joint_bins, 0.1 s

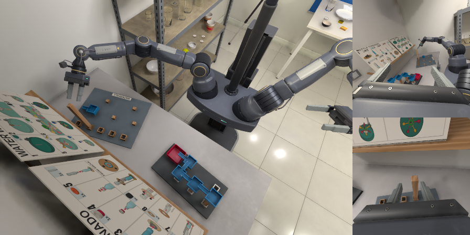R joints 65 62 82 35 141 -67 -51, 614 -616 256, 77 28 -58, 26 -96 -12, 48. L joints -19 -32 -60 102 42 102 59, 233 348 475, 44 -89 -7, -84 -39 -39, 110. Torso joints 510. Base. Camera 813 100 1021, -45 -26 -86, -56 83 4

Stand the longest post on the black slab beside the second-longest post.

126 129 128 123 128 126 126 111 128 128 128 128 128 128 128 255 128 128 128 128
